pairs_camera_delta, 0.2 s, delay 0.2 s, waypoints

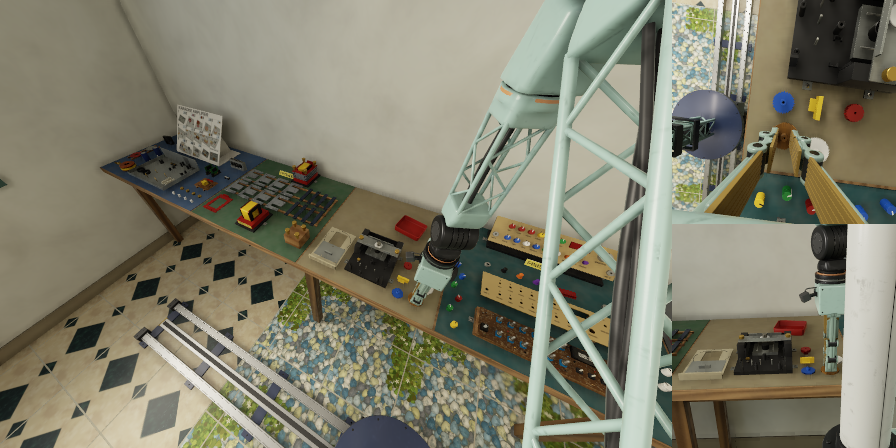R 290 256 798, 0 70 72, 47 -63 61, 23. Camera 782, 0 -70 -72

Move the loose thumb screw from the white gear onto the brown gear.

position x=+2 y=-16 z=-12 rotation rx=+0.1 ry=+0.4 rz=+0.2
